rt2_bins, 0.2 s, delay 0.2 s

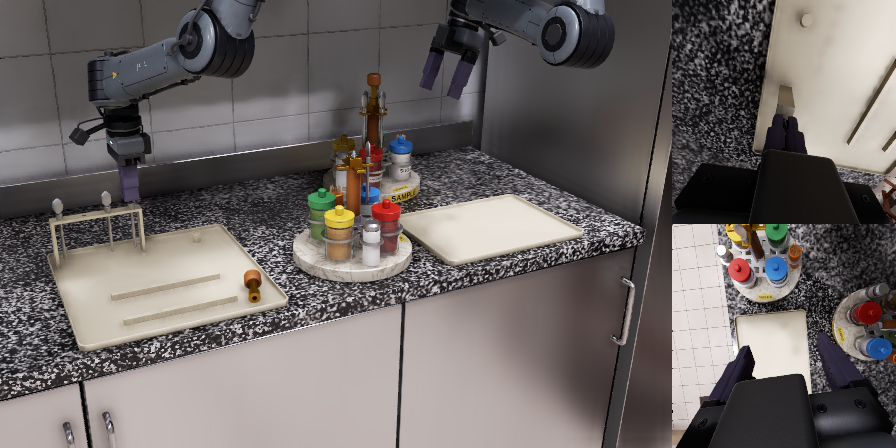R 269 -165 1147, -3 37 -93, 100 9 0, 80. L 410 447 969, 0 0 -100, -100 -5 0, 6. Base. Camera -1056 720 1522, 83 -41 -39, -44 -90 1

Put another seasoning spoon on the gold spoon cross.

0 128 128 128 128 128 128 38 128 128 148 128 128 128 255 128 128 128
